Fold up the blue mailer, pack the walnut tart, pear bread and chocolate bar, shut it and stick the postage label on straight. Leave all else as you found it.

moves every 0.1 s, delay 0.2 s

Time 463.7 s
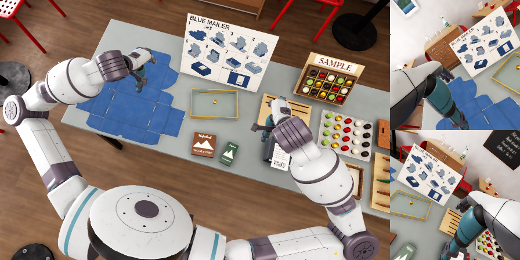C573 R575711323500600499534501594119t521486652i530630654m506630655e632710219 L455719377500600500466500406119t522514652i530370654m506370654e344716336

hold
R500498500 L500499500
R500494500e499499503 L500494500e504502502
R500489499e499497504 L500489499e506501502
R500484499e498492503 L500484499e506497502
R500481499e498488503 L500480499e506492501
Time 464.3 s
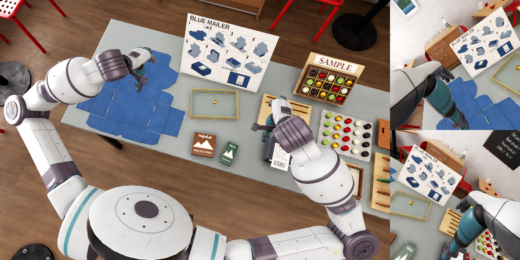C573 R575708323500600499534501594119t521486652i530630654m506630655e632709220 L455716377500600500466500406119t522514652i530370654m506370654e345716336

R500476500e497484504 L500476500e507488501
R500472500e497481505 L500473500e507485502
R500474500501500499500e497482504 L500474500e507486502
R500476500e498482503 L500475500501500500500e506485501
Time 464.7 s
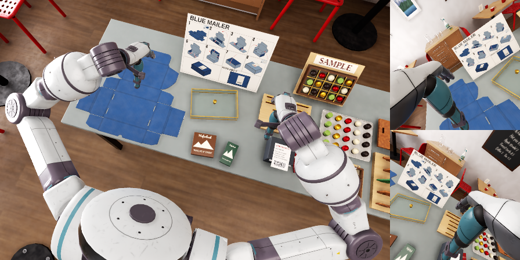C573 R575697323500600499534501594119t521486652i530630654m506630655e631703221 L455705376500600500466500406119t522514652i530370654m506370654e348711337

R500479500500500500500e498482502 L500479500e504485500
R499482500e498484501 L500483500e503486499
R500479500e498482501 L500480500e504484500
R500480500e498482500 L500480500e503484499
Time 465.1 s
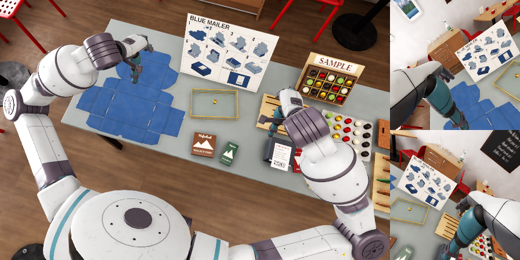C573 R575689323500600500534500594119t521486652i530630654m506630655e630696222 L455697376500600501466501406119t522514652i530370654m506370654e350705337

R500479500e498481499 L500479500e503483499
R500476500e498479500 L500475500e504481500
R500476500e498479500 L500476500e504481500
R500479500e498480499 L500479500e503482499
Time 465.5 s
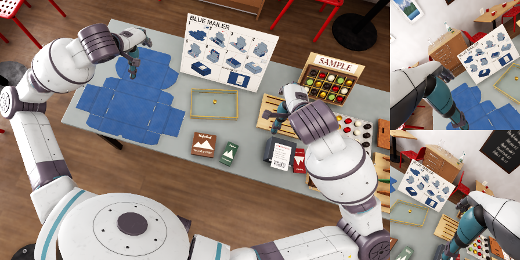C573 R575678323500600500534500594119t521486652i530630654m506630655e629687223 L455686376500600501466501406119t522514652i530370654m506370654e351698337

R500478500501500500500e498479498 L500479500e502481498
R500476500e498478498 L500477500e502480498
R500476499e498477499 L500476499e503480498
R500479500e498478498 L500479499e502481497
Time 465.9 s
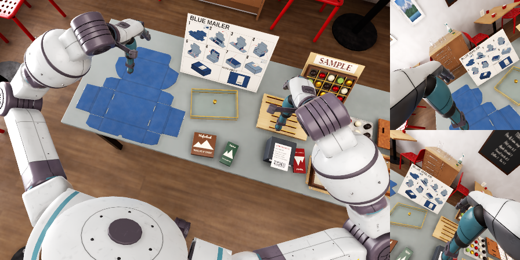C573 R575669323500600501534499594119t521486652i530630654m506630655e628678222 L455677376500600501466501406119t522514652i530370654m506370654e352690336

R500478500e498477497 L500478500e502480497
R500478500e498477497 L500478500e502480496
R500478499e497477497 L500476500e502479496
R500479499e497477496 L500479500e501480495
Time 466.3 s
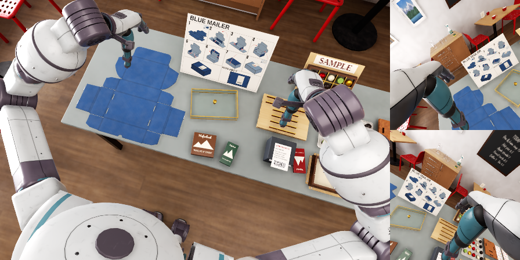C573 R575661323500600500534499594119t521486652i530630654m506630655e627669221 L455669376500600501466501406119t522514652i530370654m506370654e353681335

R500480500e497477495 L500480500e501482494
R500481501e497477494 L500482500e502482493
R500483501e496477492 L500483500e501482492
R500489501e496480491 L500490501e500486491
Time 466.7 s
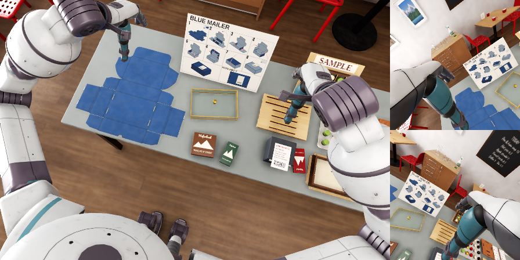C573 R575651323500600500534500594119t521486652i530630654m506630655e626659219 L455659376500600501466501406119t522514652i530370654m506370654e354673333

R501495501499500500500e497488495 L500495501e502494494
R501500501 L500501501499500500500e504502498
R501503502 L501504502
hold
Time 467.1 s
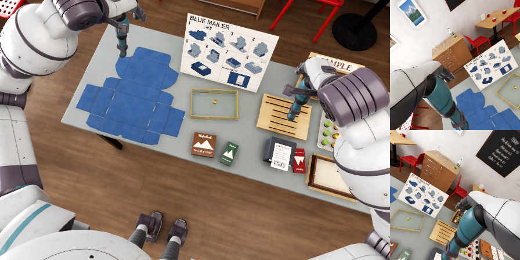C573 R575650323500600499534501594119t521486652i530630654m506630655e625654217 L455658376500600500466500406119t522514652i530370654m506370654e355670330

R500497500
hold
hold
B499502500
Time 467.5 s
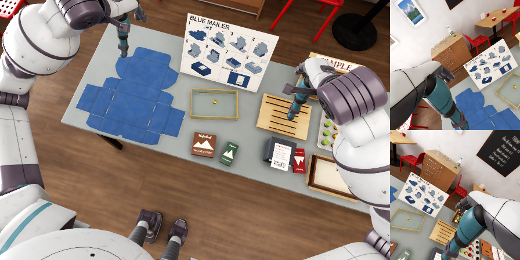C573 R575650323500600499534501594119t521486652i530630654m506630655e625654217 L455658377500600500466500406119t522514652i530370654m506370654e355671330

B498505500
B496509501
B495513501
B493517501
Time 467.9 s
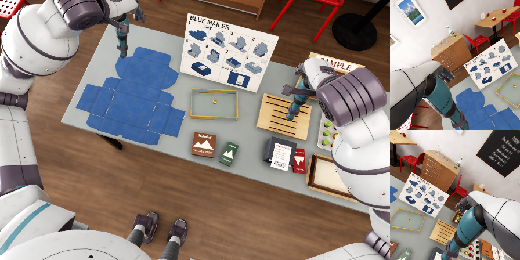C573 R573650323500600499534501594119t521486652i530630654m506630655e623654217 L453658377500600500466500406119t522514652i530370654m506370654e353671330

B491521501
B489525502
B488528502
B487531502
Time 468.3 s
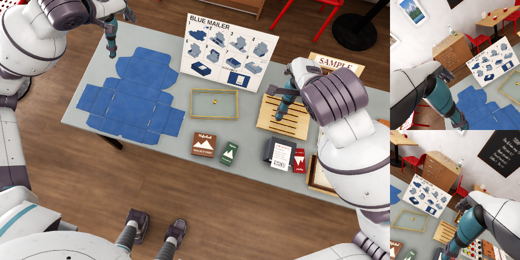C573 R562650323500600499534501594119t521486652i530630654m506630655e614654217 L442658376500600500467500406119t522514652i530370654m506370654e343671329

B486534502
B485536503
B485537503
B484538503
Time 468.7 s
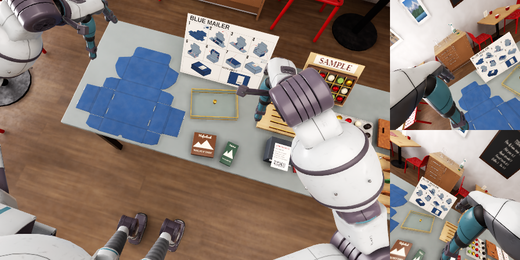C573 R548650323500600499533501594119t521486652i530630654m506630655e598654217 L427658375500600500467500406119t522514652i530370654m506370654e328671327

B483539502
B483540502
B484540502
B484539503
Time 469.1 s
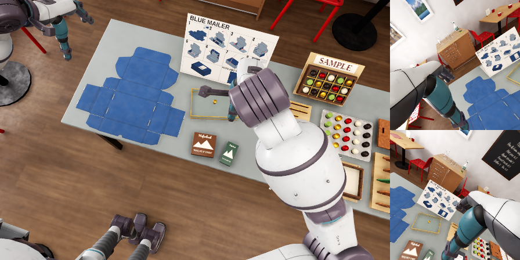C573 R529650323500600499533501595119t521486652i530630654m506630655e581654217 L408658374500600500468500405119t522514652i530370654m506370654e309671326

B484538503
B484536503
B485534502
B487532502
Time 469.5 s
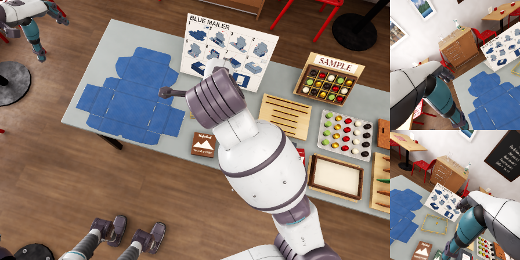C573 R510650323500600499532501595119t521486652i530630654m506630655e563654218 L389658373500600500469500405119t522514652i530370654m506370654e290671323

B488530502
B489527502
B490523502
B492519501
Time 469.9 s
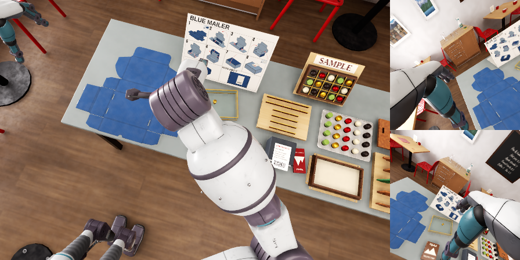C573 R496650322500600499531500595119t521486652i530630654m506630655e549654218 L374658372500600500469500405119t522514652i530370654m506370654e276671322

B493516501
B495512501
B497508501
hold
